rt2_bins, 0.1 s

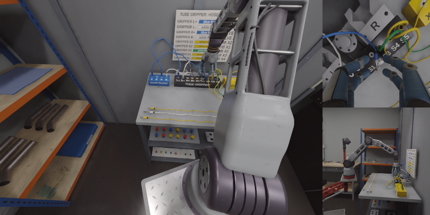R 851 -335 107, 5 -6 -100, -91 -42 -2, 29, tips 18 -22 146, 18 23 146, -18 23 147, -18 -23 146. Camera 287 166 500, 64 -20 -74, -30 -95 0

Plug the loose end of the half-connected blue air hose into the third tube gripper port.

0 128 127 127 128 128 128 195 128 128 128 128 128 128 128 128 128 128 128 128
